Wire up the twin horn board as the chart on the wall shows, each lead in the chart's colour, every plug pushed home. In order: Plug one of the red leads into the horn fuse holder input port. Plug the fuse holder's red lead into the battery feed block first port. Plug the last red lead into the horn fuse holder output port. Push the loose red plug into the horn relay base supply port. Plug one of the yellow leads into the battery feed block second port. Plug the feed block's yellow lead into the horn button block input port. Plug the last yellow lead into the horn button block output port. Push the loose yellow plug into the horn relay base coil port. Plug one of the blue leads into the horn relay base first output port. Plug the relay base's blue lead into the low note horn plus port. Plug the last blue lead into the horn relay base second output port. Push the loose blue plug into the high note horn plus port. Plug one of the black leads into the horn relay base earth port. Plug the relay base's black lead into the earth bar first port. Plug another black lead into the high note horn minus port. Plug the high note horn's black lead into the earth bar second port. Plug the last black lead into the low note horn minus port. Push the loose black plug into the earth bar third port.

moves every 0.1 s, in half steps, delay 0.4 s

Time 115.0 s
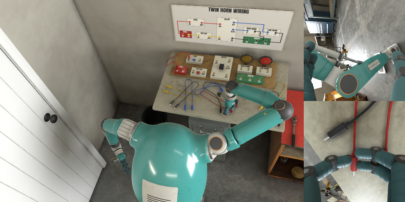C555 R552868469499600499559501581005t500488629i512509630m488510631e598789412 L378973422541537417480593531126t500575645i512426647m488426647e364878466

R536504483498502499500i500498499
R545504478t500501499m500498499
R545502478
R542502479
R542502479i500499500
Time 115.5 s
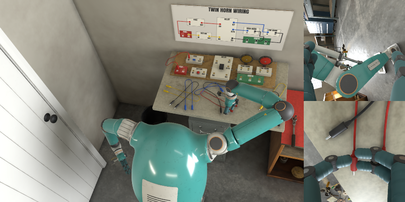C555 R554868468499600499559502581005t500488629i512509630m488510631e599790409 L378973422541537417480593531126t500575645i512426647m488426647e364878466

R542502479
R541504481498500499500m500499500
R527514488
R508522497
R500524500
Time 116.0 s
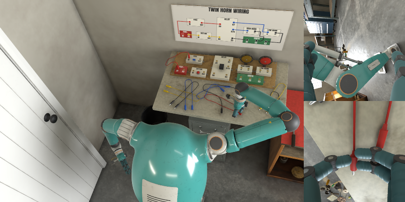C555 R566868462499600499560502580005t500487629i512509631m488510631e602795397 L378973422541537417480593531126t500575645i512426647m488426647e364878466

R500522500
R500518500
Rt500501501
R500506500
R500498500
